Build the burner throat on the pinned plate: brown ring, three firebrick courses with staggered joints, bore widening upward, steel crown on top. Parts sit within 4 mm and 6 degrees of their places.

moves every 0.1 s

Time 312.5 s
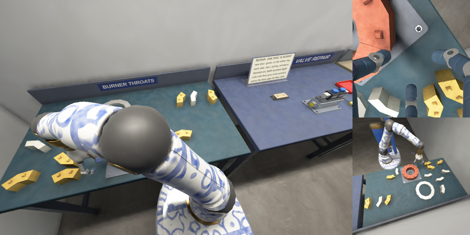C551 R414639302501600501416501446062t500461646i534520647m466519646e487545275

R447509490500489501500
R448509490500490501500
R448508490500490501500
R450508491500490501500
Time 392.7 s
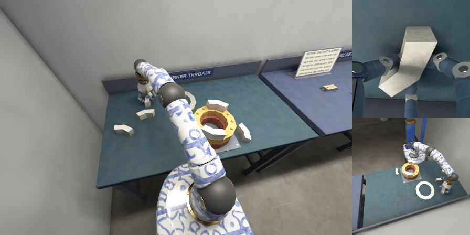C551 R451657416492599512402490517034t500475647i521513646m479513646e497583340

R500499500t500516493i484490491m517490491
R501494499i485490492m515489492
R504487496500499499500i486490493
R511477490500498499500i487490494m513489493
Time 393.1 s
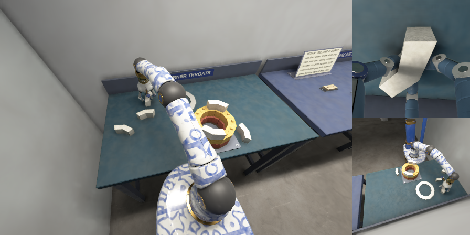C551 R452654415493599512402491516030t500476646i519512645m481513645e498581339

R518470482500497499500
R528469473499496500500
R534472467499495499500
R537475464499494499500m512488493
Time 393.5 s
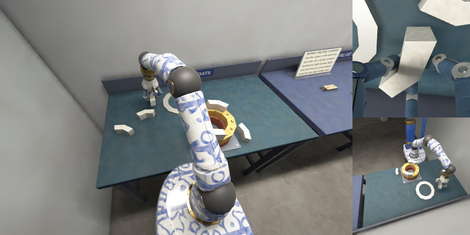C551 R464642403493599512401492510030t500475646i519512645m481512645e507562329

R538477463499493498500
R538479463499493498500
R538480462499494499500i489490494
R538482463499494499500
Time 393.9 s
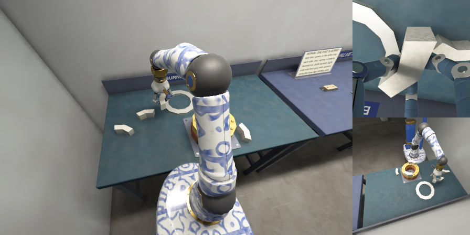C551 R481633387493599512400493500030t500475646i519512645m481512645e519546314

R538482463499494498500
R537483463499494498500
R537483462499493499500
R537483463499493499500i489489494m512488493
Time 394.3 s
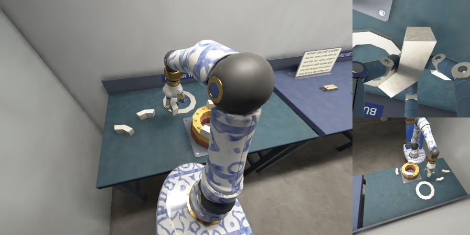C551 R495627374494599511400495492030t500475646i519512645m481512645e526536295

R538483463499493498500
R538484463498494498500
R537485464498494499500
R535486466499494499500
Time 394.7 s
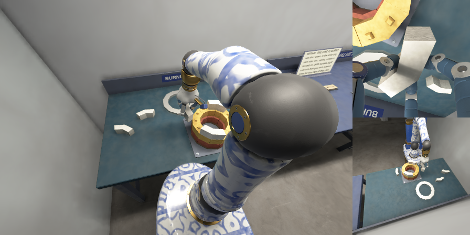C551 R513620356494599510402496481031t500475646i519511645m481511645e530532276

R531486469499494499500i490489494m511488494
R522488478499496499500
R514490487499498499500
R507494495
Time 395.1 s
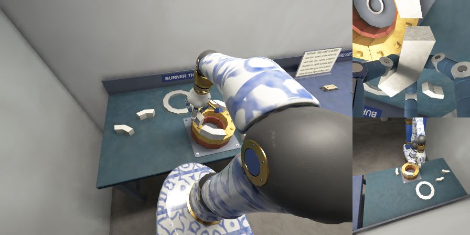C551 R521616348495599510403497476031t500474646i519511645m481511645e530533263

hold
R500499500
Rm510487493
R500500500
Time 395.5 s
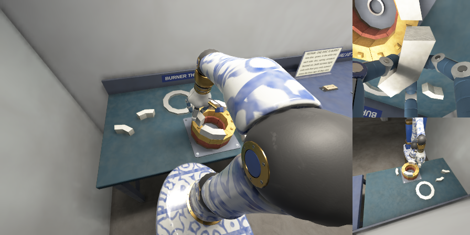C551 R521615347495599509403497476031t500474646i519511645m481510645e530533263

R501504501500501500500
R502510501500502501500
R503516501i491490495m510488494
R503519501
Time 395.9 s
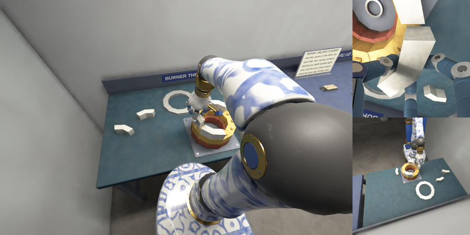C551 R522621348494599509403496478031t500474646i519511645m481510645e530532264

R503519501
R503518500
R503514500
R502510500
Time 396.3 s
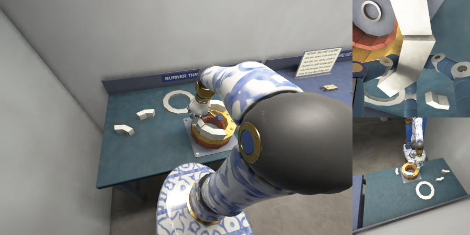C551 R523628348494599509403496478031t500474646i519511645m481510645e530532268

R502506501
R501504500t500513496i494493497m508492496
R501503500t500504499i498497499m503497499
Rt500499500i501500500m499500500
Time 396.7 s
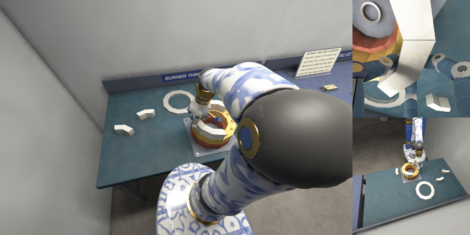C551 R524630348494599509403496478032t500473647i520511646m480511646e531532269

R500501500i501501500m499500500
Rt500498500i502501500m498500500
Rt500498500i502501500m498501500
Rt500495499i506503500m493503500
Rt500494499i507504500m492505500
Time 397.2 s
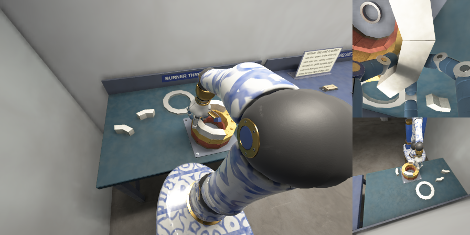C551 R524630348494599509402496478039t500470647i523513646m477512646e531532269

Rt500497500i506504501m494504501
hold
R500498500
R500493500i501501500m499501500
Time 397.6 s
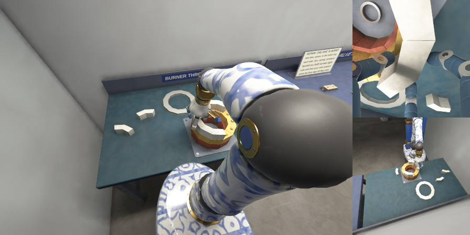C551 R524630348494599509402496478050t500466647i528516646m471516647e531532269

R500486500
R500474500
R499467500
R494475500
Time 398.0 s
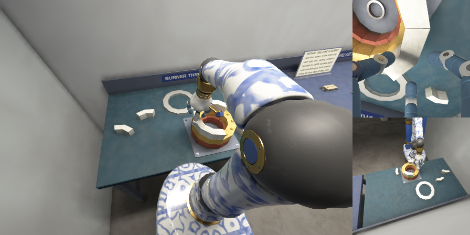C551 R524620348494599510402496478051t500467647i529517646m471517647e530532265

R485489502
R471502504499499500500
R459509505499498499500
R451513505499498499500
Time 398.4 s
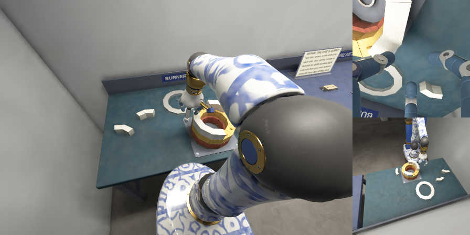C551 R515618349495599509403497477051t500467647i529517646m471517647e530532268

R447514505499498500500
R446514505499498500500
R445514506499498500500
R445515506499498499500
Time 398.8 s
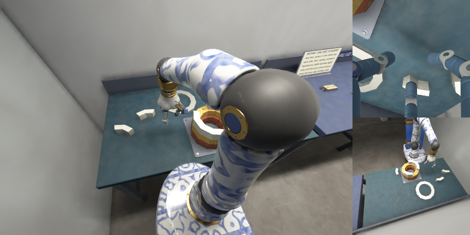C551 R492624351496600507403498474051t500467647i529517646m471517647e527533280

R446515506499498500500
R445514506499498500500
R445514506499498500500
R445514505499499500500
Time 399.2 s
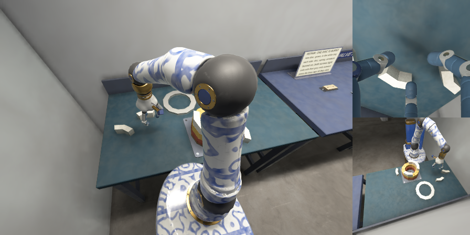C551 R468630353498600504404499472051t500467647i529517646m471517647e519538297

R445515505499499500500
R445515506499498500500
R447515506499498500500
R450517505499498500500
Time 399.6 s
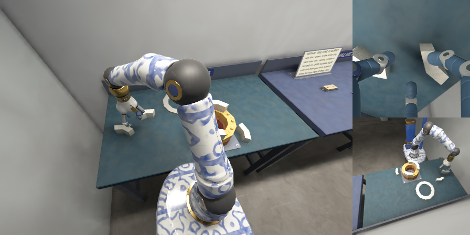C551 R442637355499600501405500469051t500467647i529517646m471517647e505547310

R456520505
R469520504500499500500
R481516503
R492509501
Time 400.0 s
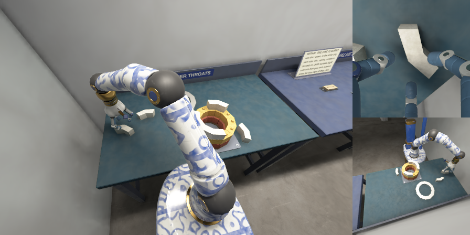C551 R428645357500600500405500468051t500467647i529517646m471517647e494557317

hold
hold
hold
hold
hold
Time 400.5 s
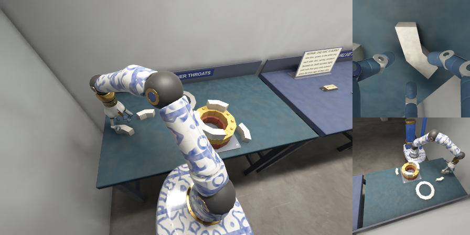C551 R427646357500600501405500468051t500467647i529517646m471517647e494557317

R500499501
hold
hold
R500501500
R500504499499499500500
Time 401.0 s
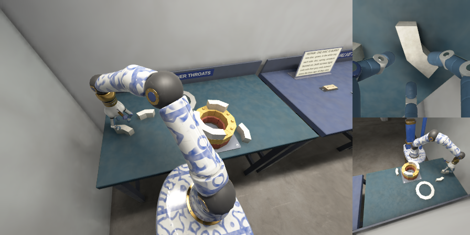C551 R427646357500600501405500468051t500467647i529517646m471517647e494558317

R500509499t500501500i499499500m502499500
R500513499t500504499i496497499m505497499
R500516499t500502500i499499500m502499500
R500517500t500505500i497498500m504498500
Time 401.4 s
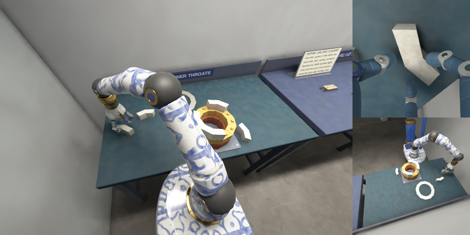C551 R427651357500600500406500467045t500469646i527515646m474515646e493559318

R501516500i497498501m503498501
R501512500t500505500m504498500
R500508500t500505500i496498500m504498500
Rt500505500i495498500m505497500
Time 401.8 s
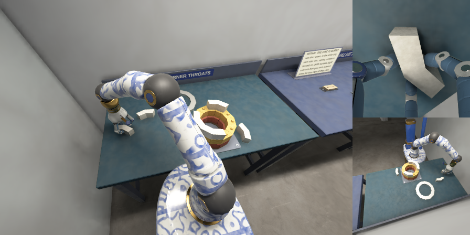C551 R427657357500600500406500467037t500474647i524514647m477513647e492561320

Rt500505500i499500500
Rt500499500m504497500
R500500500t500503499i495497498m504498498
Rt500508497i487492495m510495495
Rt500511496i485492494m513493494
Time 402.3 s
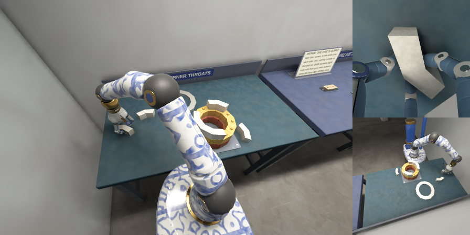C551 R427657357500600500406500467033t500476647i523513647m480511647e492561320

Rm512494494
R500500499
Ri487492494
Rm512496495
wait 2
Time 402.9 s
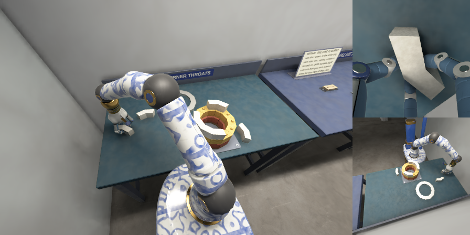C551 R427657356500600500406500467030t500478646i522513646m481509646e492561320

R502494500
R505488500500501500500
R514482500500503500500
R525479501499506500500
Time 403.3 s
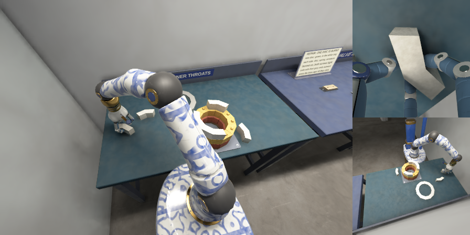C551 R430653356500600500405500469030t500478646i522513647m481510646e495558318

R537477501499508500500t500510496i485490493m513496494
R545476501500510500500t500511495i483489492m515495493
R550475501500511500500t500513494i481489491m517494492
R551475501499512500500
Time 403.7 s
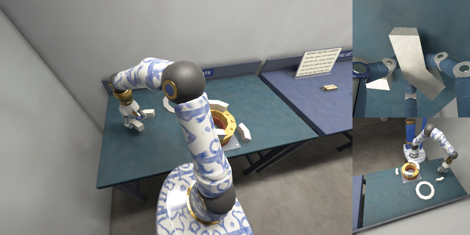C551 R448643357499600500402499483029t500479646i523513647m482510645e507547311

R551474501499512500500
R551474501499512500500t500512495
R551474500500511500500
R550474501500511500500
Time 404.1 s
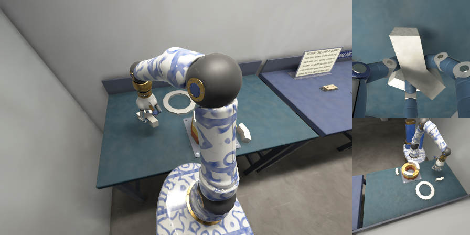C551 R467634358498600500400498498029t500479646i522513647m482510645e519539300

R551474501499512499500
R551475501499512499500
R551477501499511500500
R551478501499511500500m516495493
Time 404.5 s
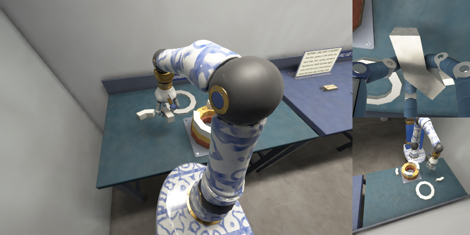C551 R491622358497600500402497517029t500479646i522513647m482510645e526534288

R551480501499511500500
R551483501499512499500
R551487501499512499500
R551490501500512500500
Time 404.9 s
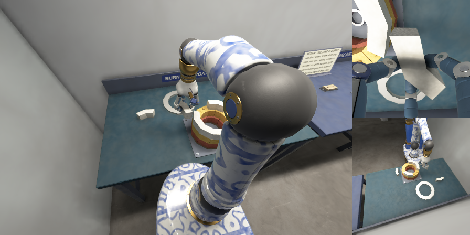C551 R513615359497600499406497534029t500479646i523514647m482510645e530533281

R550494501500511500500
R550497501499511499500
R550499501499511499500t500511495i481488490m516496493
R549500501500511500500
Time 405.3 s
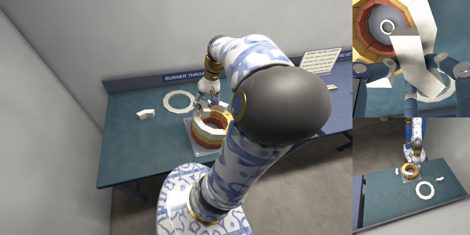C551 R535613359497600499413497550029t500479646i523513647m482510645e532533280

R550501501500512500500
R550501501499512499500
R550502501499511499500
R549502501500511499500
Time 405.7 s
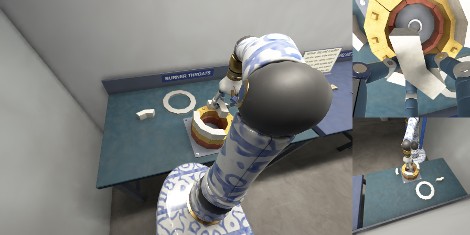C551 R557614360496600499423498564029t500479646i523513647m482510645e536534284

R546502501500511500500
R541501500500510500500
R530501500500507499500
R518501500500504499500
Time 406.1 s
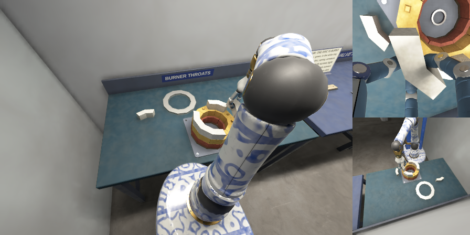C551 R574615360496600500433497574029t500479646i523513647m482510645e540535290

R508501500
hold
Ri479489489
hold
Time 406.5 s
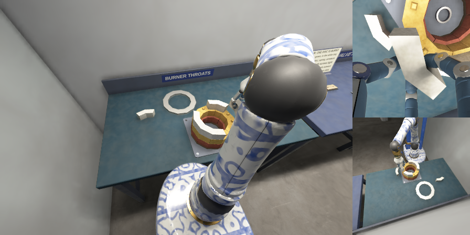C551 R576615360496600500434498575029t500479646i523513647m482510645e540535291

hold
hold
R499504501500499500500
R498510502499497499500
